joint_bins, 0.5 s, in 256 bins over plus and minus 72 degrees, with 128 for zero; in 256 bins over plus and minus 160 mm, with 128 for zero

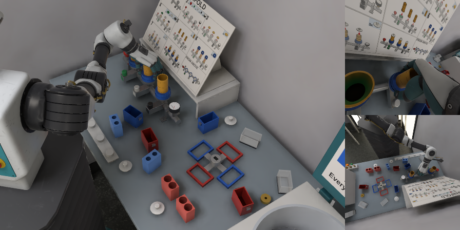R joints 50 -10 35 -44 -89 97, 609 -230 113, 0 0 -100, 7 -100 0, 53, tips 15 13 125, 21 81 126, 4 80 126, -12 75 122, -28 77 109. Torso joints 424. Base. Camera -555 -525 1186, 66 11 -74, 17 -99 0

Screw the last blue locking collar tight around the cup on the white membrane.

110 129 162 131 143 80 165 128 108 130 129 142 129 128 138 129 128 135 128 128 135 128 128 128 128 128
